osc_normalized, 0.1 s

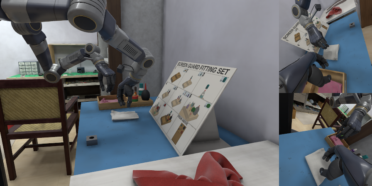R 516 -47 74, -1 -4 -100, -44 90 -3, 28, tips 15 25 124, 23 68 125, 6 69 125, -10 40 66, -22 39 60. L 443 118 114, -1 1 -100, -60 80 1, 28, tips 15 -25 124, 23 -68 125, 6 -69 125, -10 -40 66, -21 -39 59. Base. Camera 363 -831 310, 27 94 -23, 96 -27 0

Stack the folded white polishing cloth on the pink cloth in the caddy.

[0.047, -0.033, -0.018, 0.034, 0.012, -0.167, 0.41, 0.000, 0.000, 0.000, 0.000, 0.000, 0.000, 0.000, 0.000, 0.000, 0.000, 0.000, 0.000, 0.000, 0.000, 0.000, 0.004, -0.168, -0.027, 0.016, 0.004, -0.153, 0.40, 0.000, 0.000, 0.000, 0.000, 0.000, 0.000, 0.000, 0.000, 0.000, 0.000, 0.000, 0.000, 0.000, 0.000, 0.000, 0.000, 0.000, 0.000]
